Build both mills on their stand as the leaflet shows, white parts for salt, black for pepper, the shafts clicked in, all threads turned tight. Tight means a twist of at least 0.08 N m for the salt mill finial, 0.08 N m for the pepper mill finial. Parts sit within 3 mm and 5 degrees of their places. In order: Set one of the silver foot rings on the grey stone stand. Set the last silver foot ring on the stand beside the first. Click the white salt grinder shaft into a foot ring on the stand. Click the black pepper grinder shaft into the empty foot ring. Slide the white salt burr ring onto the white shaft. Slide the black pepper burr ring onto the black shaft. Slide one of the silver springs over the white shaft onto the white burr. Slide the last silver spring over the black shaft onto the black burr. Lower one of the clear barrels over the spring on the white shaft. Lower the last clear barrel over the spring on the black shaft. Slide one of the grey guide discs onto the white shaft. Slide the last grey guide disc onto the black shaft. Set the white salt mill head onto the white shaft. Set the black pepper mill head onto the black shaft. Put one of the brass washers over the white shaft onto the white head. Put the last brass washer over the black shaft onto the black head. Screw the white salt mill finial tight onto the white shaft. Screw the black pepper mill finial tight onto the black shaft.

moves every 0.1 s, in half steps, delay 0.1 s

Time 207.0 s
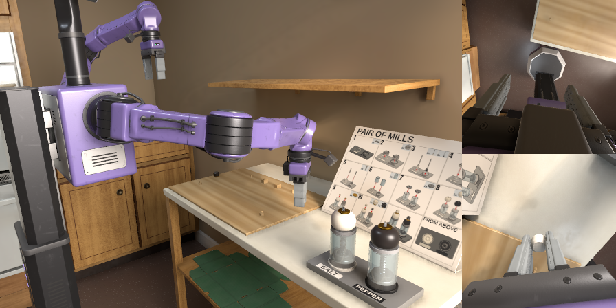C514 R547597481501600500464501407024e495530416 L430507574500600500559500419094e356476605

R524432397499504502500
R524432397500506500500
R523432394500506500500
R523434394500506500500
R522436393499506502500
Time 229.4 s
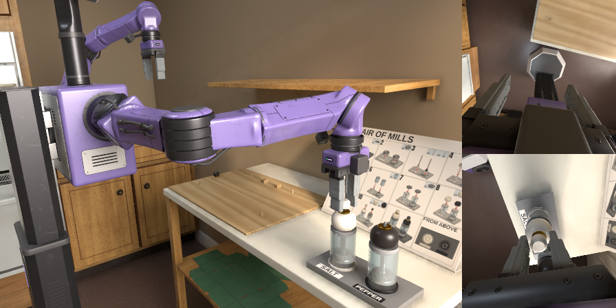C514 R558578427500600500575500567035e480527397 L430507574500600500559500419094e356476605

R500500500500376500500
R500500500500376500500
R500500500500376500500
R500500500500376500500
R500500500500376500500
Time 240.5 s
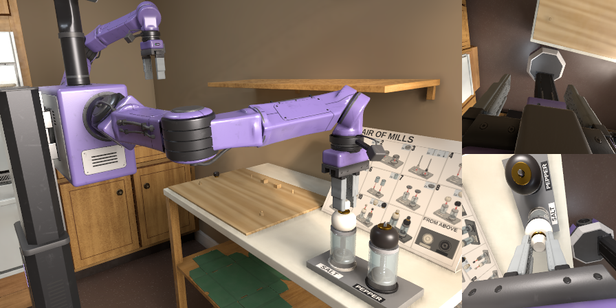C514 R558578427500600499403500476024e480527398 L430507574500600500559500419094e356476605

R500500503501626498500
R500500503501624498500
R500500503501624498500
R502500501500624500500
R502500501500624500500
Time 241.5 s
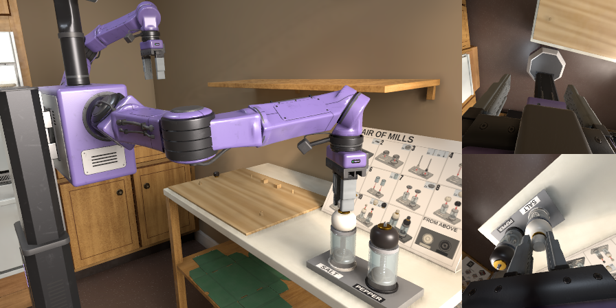C514 R558578427499600500509500600024e480527398 L430507574500600500559500419094e356476605

R503500500500624500500
R503500500500624500500
R503500500498624499500
R503500500500624500500
R501500498500618500500
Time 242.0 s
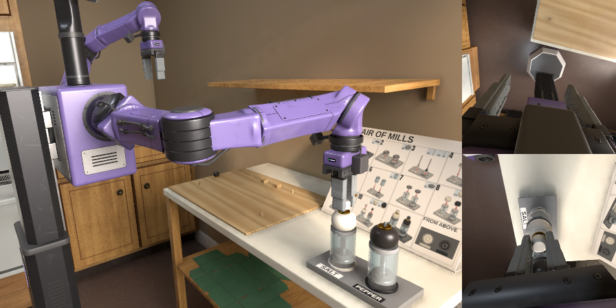C514 R558579428500600501588500547024e480527397 L430507574500600500559500419094e356476605

R501500498499582502500
hold
hold
hold
hold
R501500498500526500500
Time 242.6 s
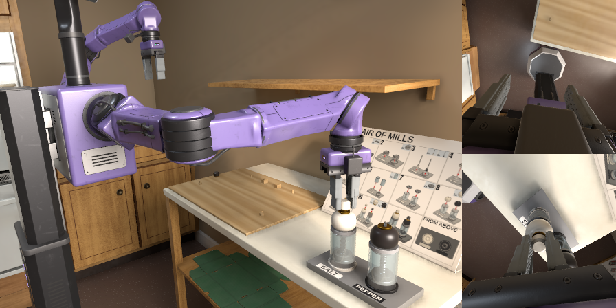C514 R558579428500600500599500513024e480527397 L430507574500600500559500419094e356476605

R501500498500550500500
R501500498500546500500
hold
hold
hold
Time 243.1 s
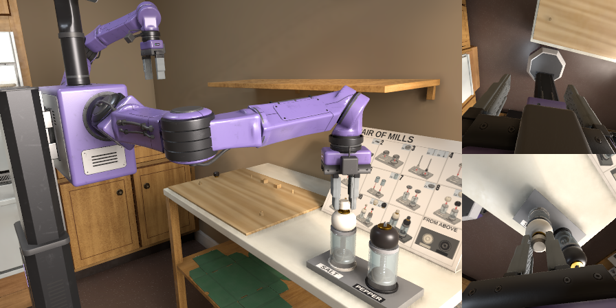C514 R558579428500600501599500489024e480527397 L430507574500600500559500419094e356476605

R500500497499500502510
hold
hold
hold
R499500502500492500500
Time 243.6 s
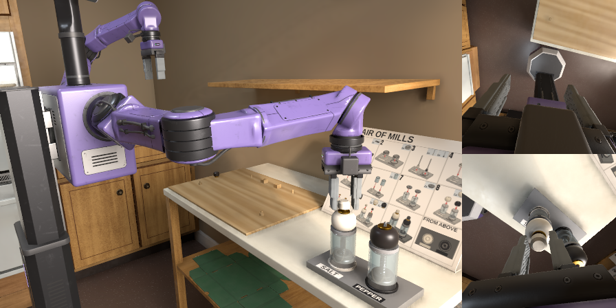C514 R558579427500600500599500489034e480527398 L430507574500600500559500419094e356476605

R500500500500460500500
R500500500500424500500
R500498500500400500500
R500498500500392500500
R500500500500392500500
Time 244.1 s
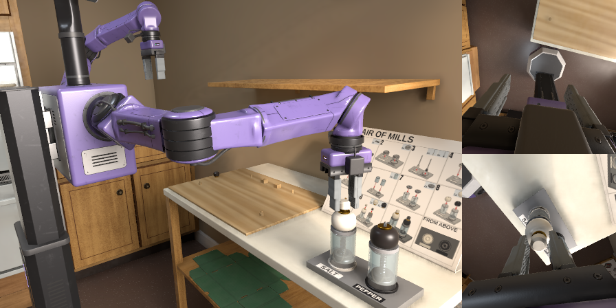C514 R558579427500600500593500536034e480527398 L430507574500600500559500419094e356476605

R500500500500398500500
R500500500500430500500
hold
hold
hold
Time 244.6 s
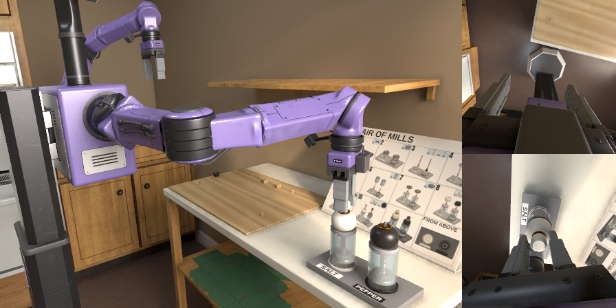C514 R558579427500600500559500580034e480527398 L430507574500600500559500419094e356476605

hold
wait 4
R499502502500544500477
R499502502500588500500
R500500500500618500500
R500500500500618500500
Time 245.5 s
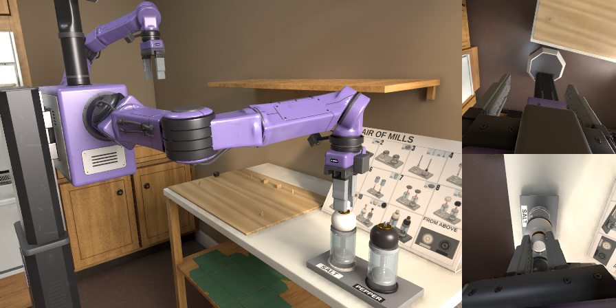C514 R558579427500600500583500556025e480527398 L430507574500600500559500419094e356476605

R500500500500582500500
hold
hold
hold
R500500500500502500515
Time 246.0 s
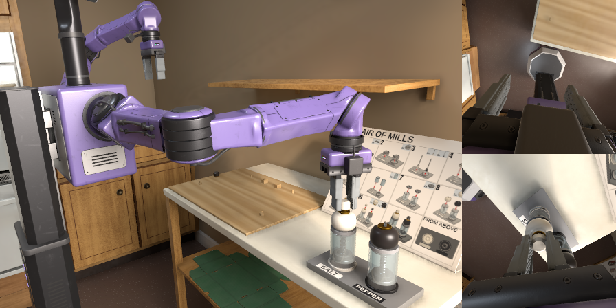C514 R558579427500600500599500514025e480527398 L430507574500600500559500419094e356476605

hold
hold
hold
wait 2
R499480502500500500506
R498458506
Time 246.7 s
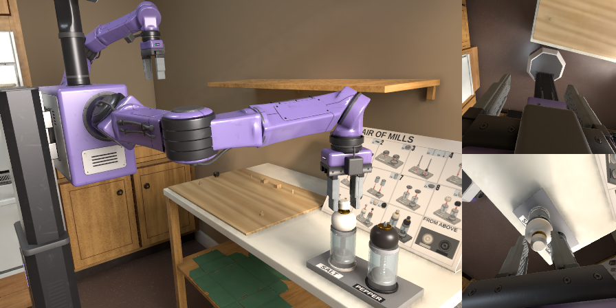C514 R558579427500600500599500514040e480527398 L430507574500600500559500419094e356476605

R487440532504498501500
R475440563507496500500
R461456593512494501500
R455476613513492502500
R451494622515492503500
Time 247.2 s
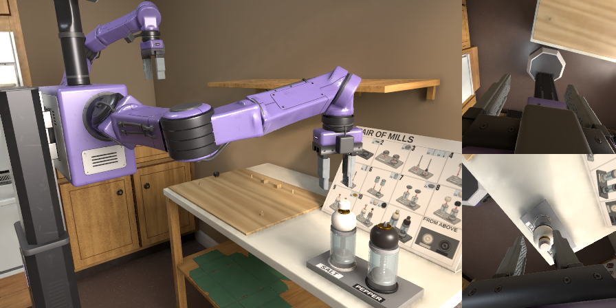C514 R553567439500600505599499516046e480526398 L430507574500600500559500419094e356476605

R448506625517490504500
R447512627517490504500
R446516626518490505500
R447518627518490505500
R447522624518490505500
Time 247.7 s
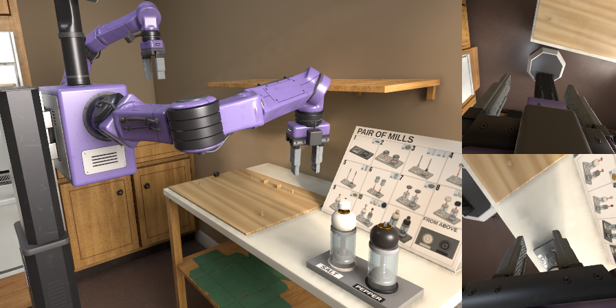C514 R541569471496598518597500524046e484521402 L430507574500600500559500419094e356476605

R447526624518490505500
R447526624520490507500e530480538
R447528624520488507500
R447528624520490507500
R445528623520490507500
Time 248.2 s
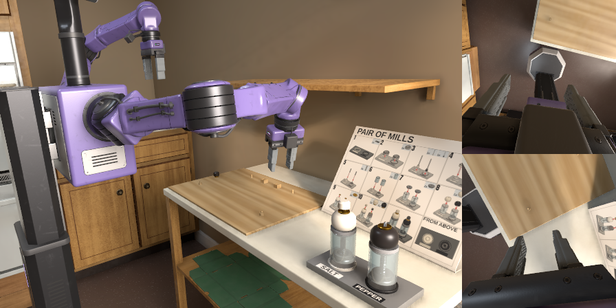C514 R530575496490595529595501532046e491515411 L430507574500600500559500419094e356476605

R445528623520492507500
R445526623518492505500e534490566
R445524623518492505500e534496570
R445524623518492505500e532500576
R446524621518494505500e528498581
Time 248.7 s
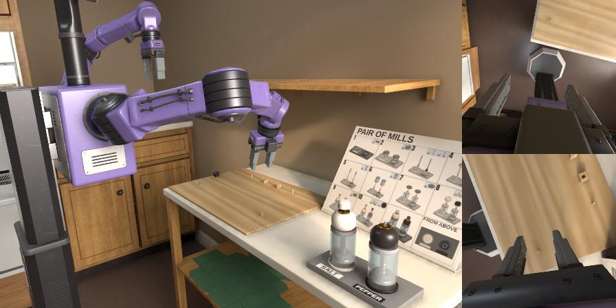C514 R517580524483590540592501538046e499512428 L430507574500600500559500419094e356476605

R445522623515494506500e525502586
R447520624515496506500e521506591
R447518624514496505500e516510595
R447518624514498505500e511516599
R445518623512498504500e505516601
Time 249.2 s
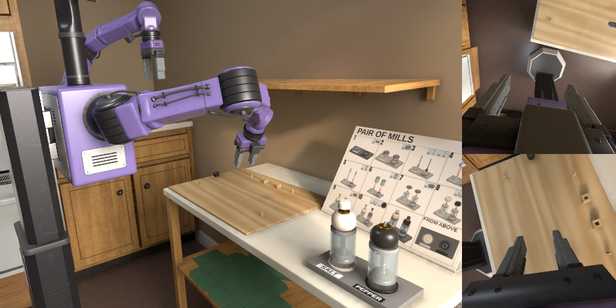C514 R505585552477584549591501542046e504513450 L430507574500600500559500419094e356476605

R445516623512498504500e499522602
R446518621512498504500e492524602
R448518622512500504500e485530604
R448520622510500502500e477532606
R448522622509500504500e468536605
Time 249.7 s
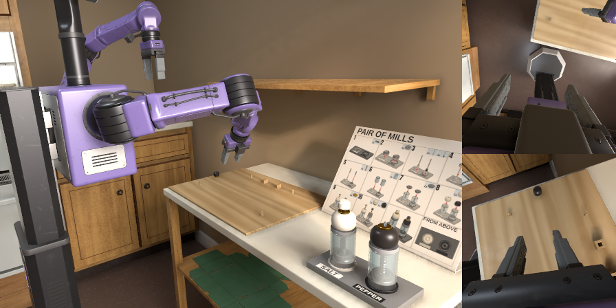C514 R493589580473579555590501544046e501519474 L430507574500600500559500419094e356476605

R449526621508500503500e459546606
R450532619508502503500
R454538610509502501500
R460544594
R474542565
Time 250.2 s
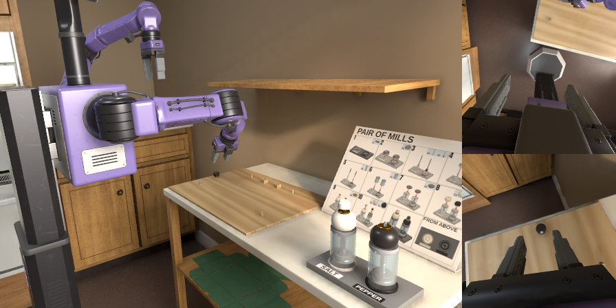C514 R482596607470575559590501544046e490531497 L430507574500600500559500419094e356476605

R483536537504500501500
R494524515
R498512506
R502504501501502498500
hold
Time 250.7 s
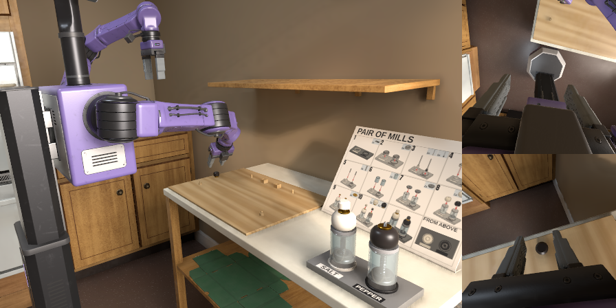C514 R479602614470574560590501544046e485536502 L430507574500600500559500419094e356476605

R500500500
R500502500
R500512500
R500526500
R500540500
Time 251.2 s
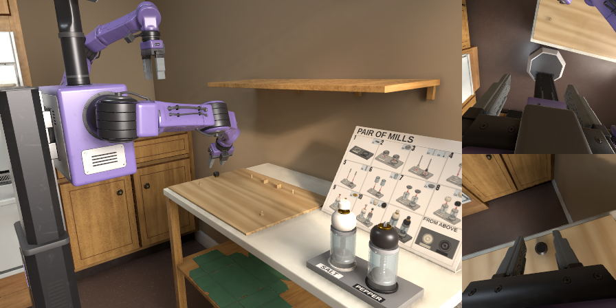C514 R479604614471574560590500544046e485537502 L430507574500600500559500419094e356476605

R498546499
R498542499
R500530500e490528503
R500516500
hold
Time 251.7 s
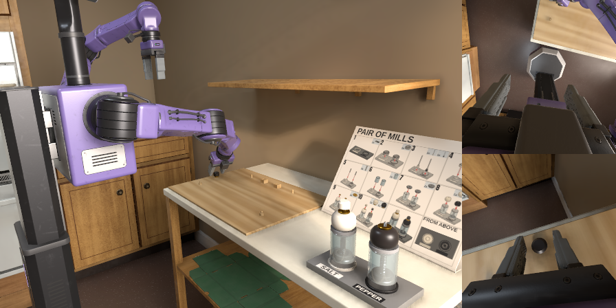C514 R479612614471574560590500544046e482543503 L430507574500600500559500419094e356476605

hold
hold
R500500500500500500466
hold
hold
hold
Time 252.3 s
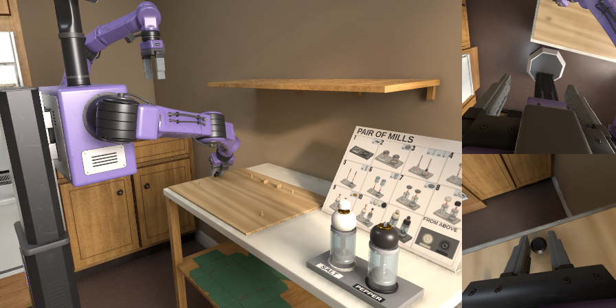C514 R479613614471574560590500544024e482543503 L430507574500600500559500419094e356476605

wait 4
R501478498
R503456495500498500500
R512430476503492502500
R519416455507484505500
R532416430511476508500
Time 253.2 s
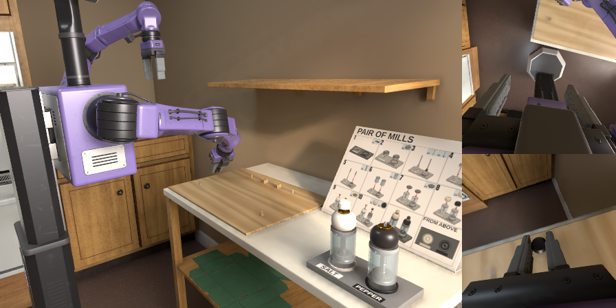C514 R480604612469573560589500546024e488536498 L430507574500600500559500419094e356476605

R541424411513468509500e560496408
R548438397515464510500e553512400
R553448390514462512500e540520408
R554458389514464515500e530520419
R557464388512464514500e521518429
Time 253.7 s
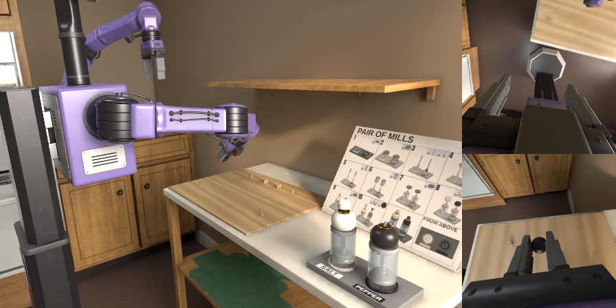C514 R490589590450564558575500566024e500537477 L430507574500600500559500419094e356476605

R558470387512466514500e515518440
R560474383510468514500
R562478385510470514500
R562482385508472513500
R565486387508476513500e504508471
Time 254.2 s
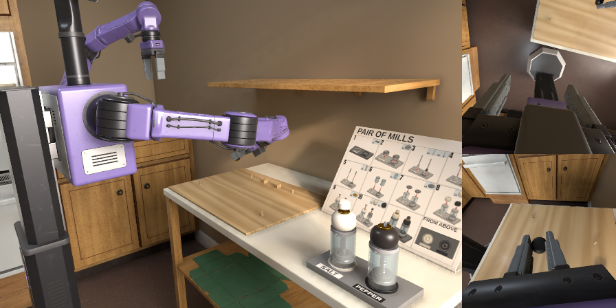C514 R503582564431554548557500582024e503538464 L430507574500600500559500419094e356476605

R566488385506480512500e504508473
R568492386505484511500e501504474
R568494386504490508500e502500470
R568496386e503500465
R568496386500504503500e502498452
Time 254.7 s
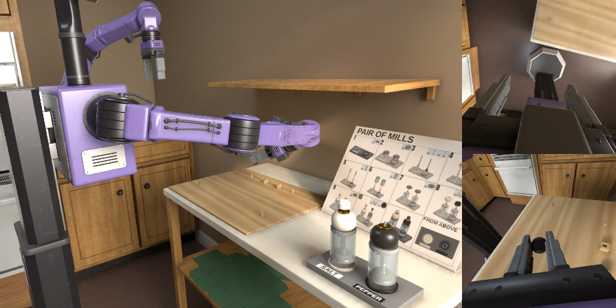C514 R519580538421546542547500588024e504539456 L430507574500600500559500419094e356476605

R568494389499512502500e502494445
R568494389498520499500e502494435
R566494390498526496500
R563492390496532495500
R561488393495538494500
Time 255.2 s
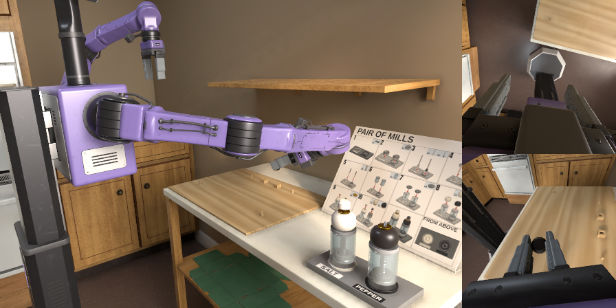C514 R534578513428547551558500581024e503537440 L430507574500600500559500419094e356476605

R557486398493542493500
R552484402491542491500
R547484406490542493500
R543482408490542493500
R540482408489544495500
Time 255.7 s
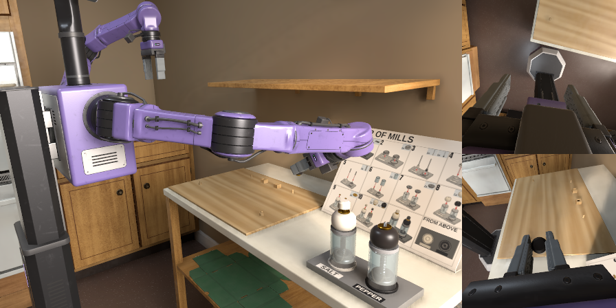C514 R547575490451554568582500558024e496531418 L430507574500600500559500419094e356476605

R540480408489544495500
R540480406489544495500
R538480404491542496500
R536480401490542498500
R534478399490542498500
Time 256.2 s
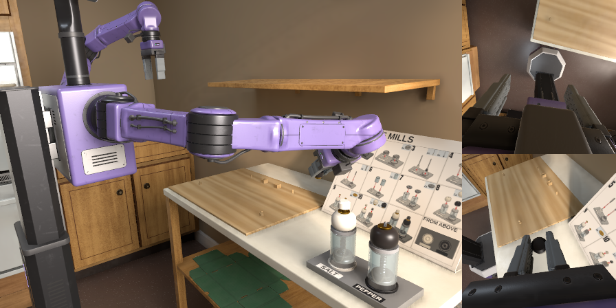C514 R556571468479562576596500526024e486528404 L430507574500600500559500419094e356476605

R535478395490544498500
R534478392488544499500
R535480388488544499500
R534482382490544500500
R535486378490544500500
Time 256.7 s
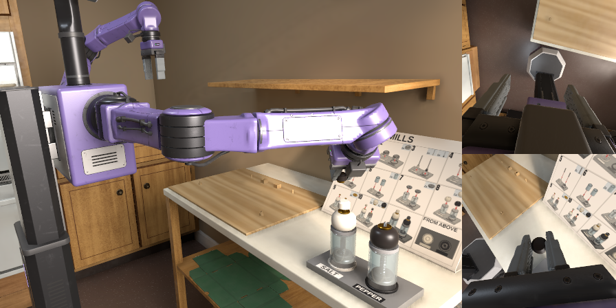C514 R564566443506568573600500492024e477526395 L430507574500600500559500419094e356476605

R534492372490542503500
R533500374490540503500e490492493 Le498500499
R529518383492534501500
R525532402493528503500
R516540436496518499500
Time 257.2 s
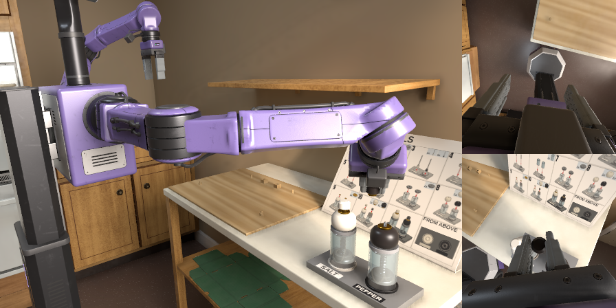C514 R572567413527573562591501459024e474525393 L430507574500600500559500419094e356476605

R509540467497510500500
R504528488
hold
hold
R499500502
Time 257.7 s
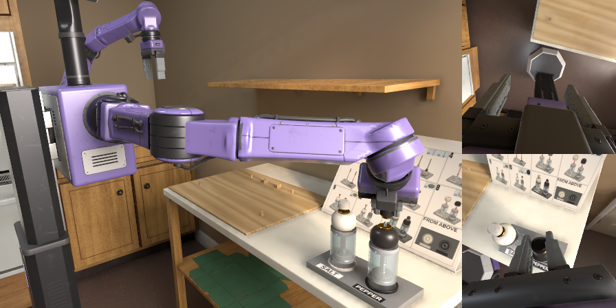C514 R573572408530574560589500455024e475526394 L430507574500600500559500419094e356476605

hold
hold
R499506502
R499512502
R499518502
R500520500
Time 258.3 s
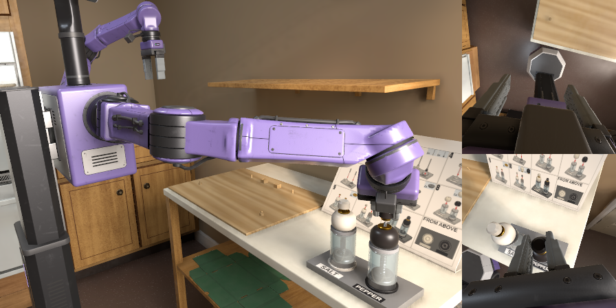C514 R573574408530574560590500455024e475526394 L430507574500600500559500419094e356476605

R498514499
hold
hold
hold
R500502500500516500500
R502502501500530500500
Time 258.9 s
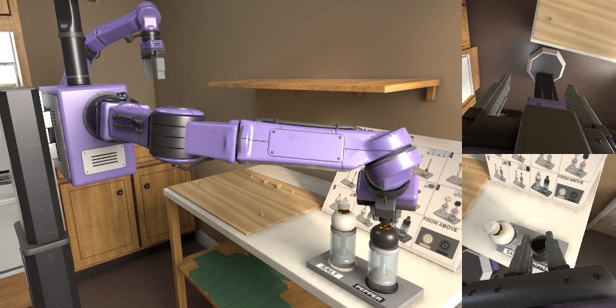C514 R573576408530574560589500455024e474526393 L430507574500600500559500419094e356476605

R503502500500540500500
R501504498500540500500
R501504498500540503500
R501504498500540503500
R501504498500540503500
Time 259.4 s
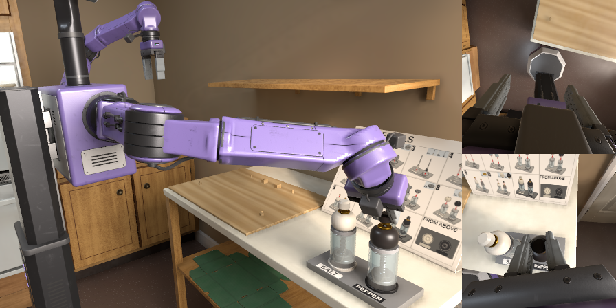C514 R574576408548574546569500428024e464523387 L430507574500600500559500419094e356476605

R500504500500538500500
R500504500500526500500
hold
hold
hold
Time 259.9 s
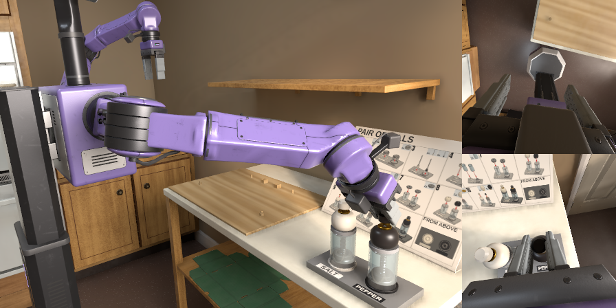C514 R574576408556574537555500417024e460521386 L430507574500600500559500419094e356476605

R499504502500500503510
hold
hold
hold
hold
R500498503494492508500
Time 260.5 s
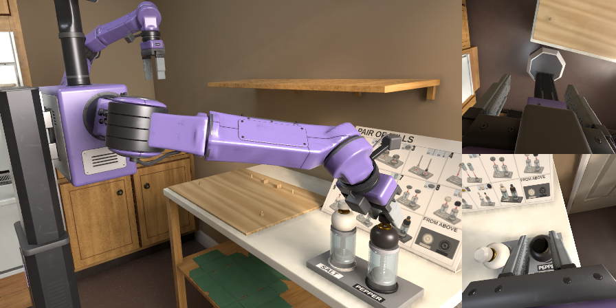C514 R574576408555574537555501417034e460521386 L430507574500600500559500419094e356476605

R500498503486484517500
R502500504481478523500
R500502503479478527500
R499504502477478525500
R499504502478478524500
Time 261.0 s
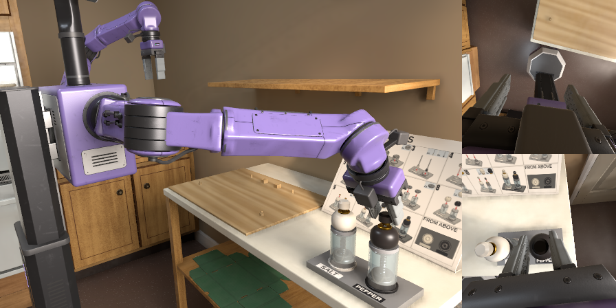C514 R574576408536587533567500426034e470522390 L430507574500600500559500419094e356476605

R499504502477476523500
R499502502475476522500
R499502502473476520500
R497502500473478520500
R495504497473478520500
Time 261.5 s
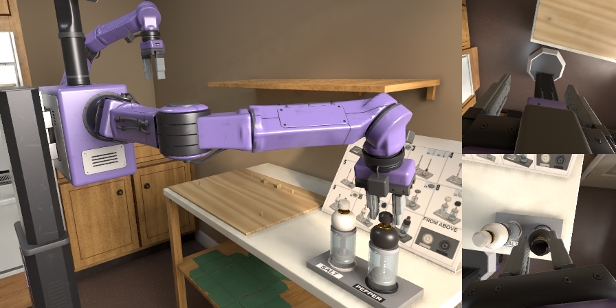C514 R573577408517596522579500439034e481526399 L430507574500600500559500419094e356476605

R493504493473478518500
R494504491471476516500
R494504491472470515500
R496502495480438508500
R497502498490404503500
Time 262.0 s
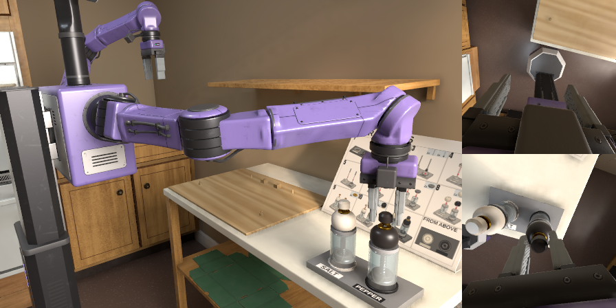C514 R572578407501600503590500457034e488528406 L430507574500600500559500419094e356476605

R498500499497380500500
R498500499500372500500
R500500500500370500500e500508500 Le500500500
R500500500500370500500
R499500502500370500500
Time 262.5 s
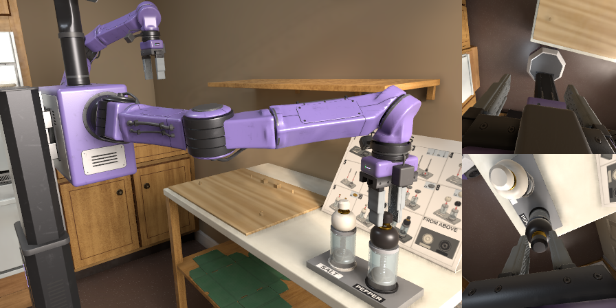C514 R572578406500600500587500549034e488529406 L430507574500600500559500419094e356476605

R500500500500370500500
R500500500501370498500
R500500500501370498500
R499498502500370500500
R499500502498370499500
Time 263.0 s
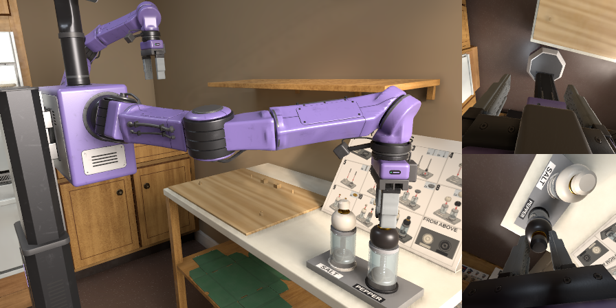C514 R572578407500600500501500600034e488528406 L430507574500600500559500419094e356476604

R500500500500370500500e500506503
R500500500500370500500
R500500500500370500500
R500500500500370500500
R500500500500370500500
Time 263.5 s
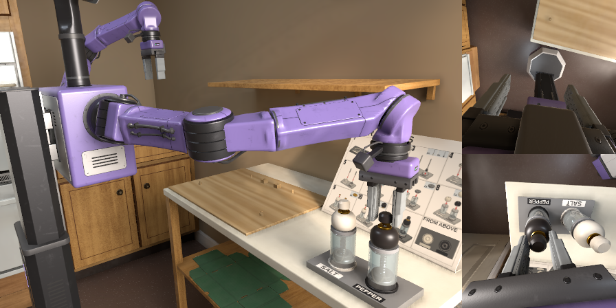C514 R572578407500600500414500552034e488529406 L430507574500600500559500419094e356477604

R500498500500368500500
R500498500501368498500
R500498500501370498500
R500500500501370498500
R500500500498370499500
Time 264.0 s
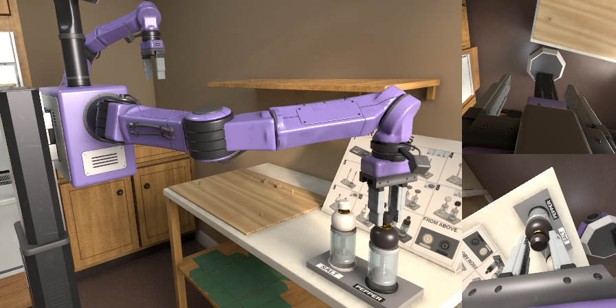C514 R572578407500600500412500452034e488529406 L430507574500600500559500419094e356477604

R500500500498370499500
R500500500500370500500e500508500 Le500498500
R500500500500370500500
R498502499500378500500
R500500500501416498500
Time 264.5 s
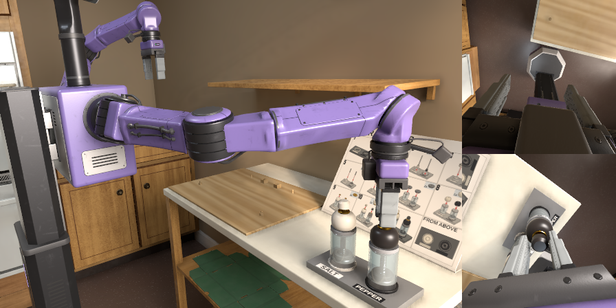C514 R572578407500600500498500400034e488529406 L430507574500600500559500419094e356476604

hold
R500498500500490500500
hold
hold
R500500500500546500484
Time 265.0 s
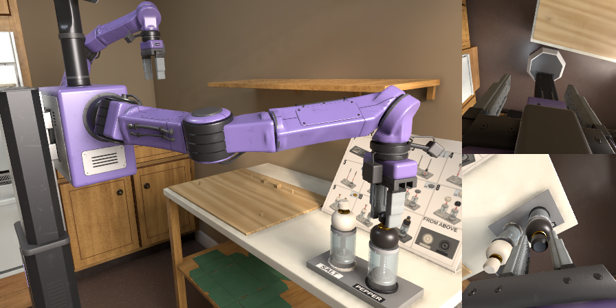C514 R572578407500600500524500403034e488529406 L430507574500600500559500419094e356476604

R500500500500594500500
R499500502500624500500
R499500502500630500500
R499500502500630500500
R499500502500630500500
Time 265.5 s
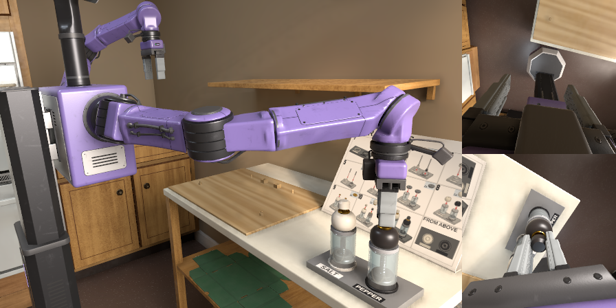C514 R572578406500600500450500414025e488529406 L430507574500600500559500419094e356476604

R499500502500630500500e500504503 Le500498500
R499500502502630501500
R499500502502630501500
R499500502502630501500
R499500502499630502500
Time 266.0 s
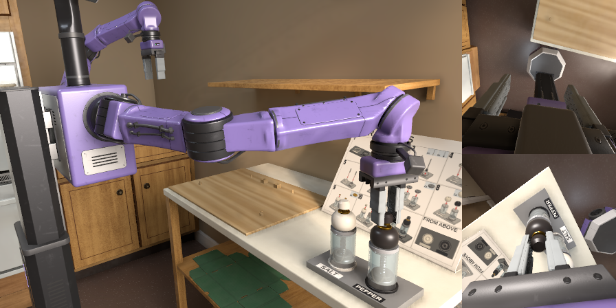C514 R572578406501600500400501500025e488529406 L430507574500600500559500419094e356476604

R499500502500630503500
R499500502502632501500
R499500502502632501500
R499500502502630501500
R500500503502630501500e502506501 Le500498500
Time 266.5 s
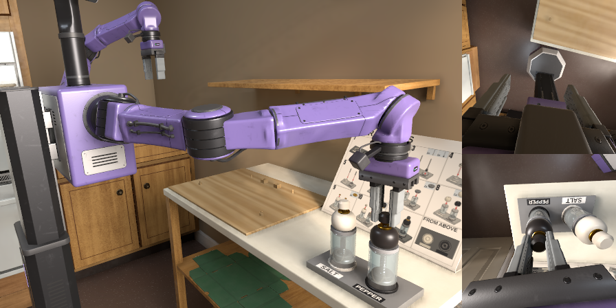C514 R572578406500600500450500587025e488528406 L430507574500600500559500419094e356476604

R499500502500630500500
R499500502500630500500
R499500502502630501500
R499500502502630501500
R500500503500630500500
